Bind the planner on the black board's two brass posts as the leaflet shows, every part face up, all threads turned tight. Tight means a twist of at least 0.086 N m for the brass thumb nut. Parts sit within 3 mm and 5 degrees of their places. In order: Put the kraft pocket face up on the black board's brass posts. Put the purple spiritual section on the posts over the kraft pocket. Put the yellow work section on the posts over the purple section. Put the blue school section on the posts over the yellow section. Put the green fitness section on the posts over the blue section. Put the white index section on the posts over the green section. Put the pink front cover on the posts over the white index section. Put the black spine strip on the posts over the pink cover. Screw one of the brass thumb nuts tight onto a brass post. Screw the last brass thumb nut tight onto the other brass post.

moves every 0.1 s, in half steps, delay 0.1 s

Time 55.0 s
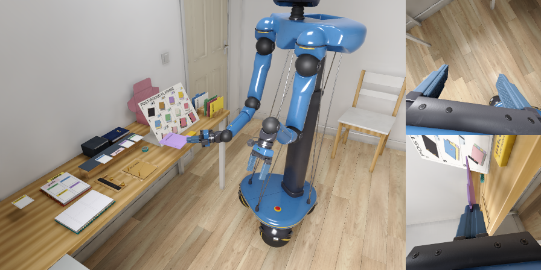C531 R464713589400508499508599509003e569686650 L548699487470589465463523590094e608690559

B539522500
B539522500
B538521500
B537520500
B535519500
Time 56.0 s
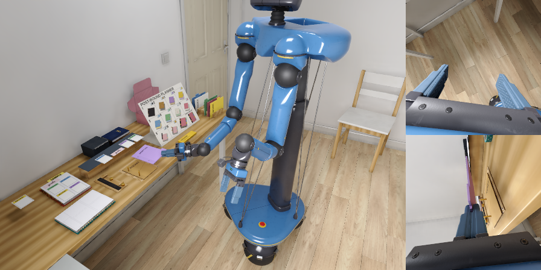C531 R431713556400508499508599509003e537686618 L516699453470589465463523590094e576690526

B522512500
B519511500
B515509500
B512507500
R501496502500500500500 B509505500
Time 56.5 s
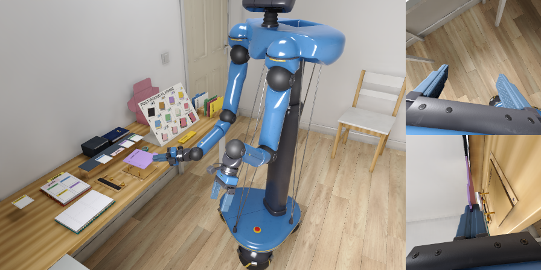C531 R422714546400509499508599509003e527686608 L506699444470589465463523590094e567690517

R501498502 B506503500
B503501500
hold
hold
hold
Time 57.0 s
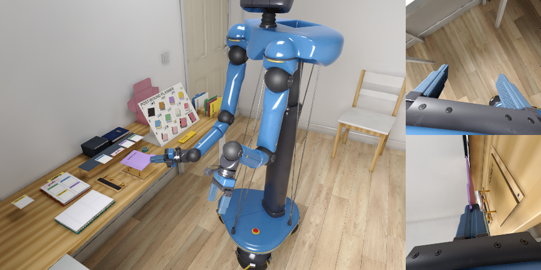C531 R420714544400509499509599509003e525686606 L504699442470589465463523590094e564690514

hold
hold
R500508500
R503514501
R503518501500498500500
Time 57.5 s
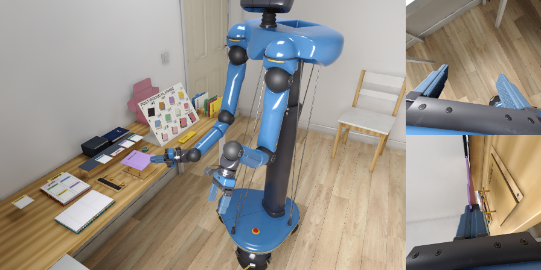C531 R420714544400509499509599509003e525686606 L504699442470589465463523590094e564690514

R503518501
R501514502
R500512500
R500514500
R500516500
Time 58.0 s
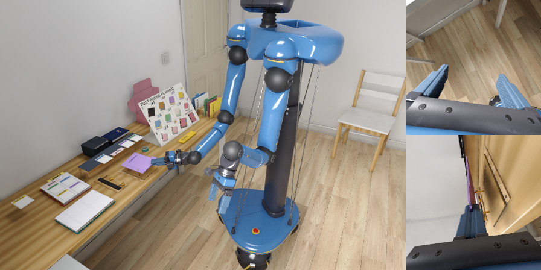C531 R420719544400509498509599509003e524686605 L504699442470589465463523590094e564690514

R500522500
R500524500
R500520500
R500514500
R500508500
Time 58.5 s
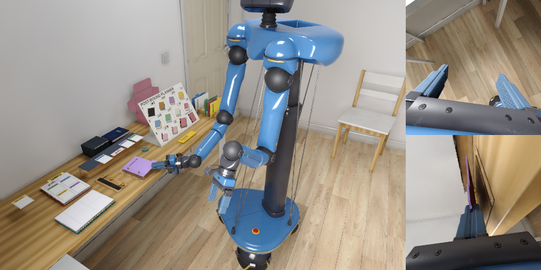C531 R420724544400509498509599509003e522684602 L504699442470589465463523590094e564690514

hold
hold
hold
R503498501500500500510
R503498501500500500506
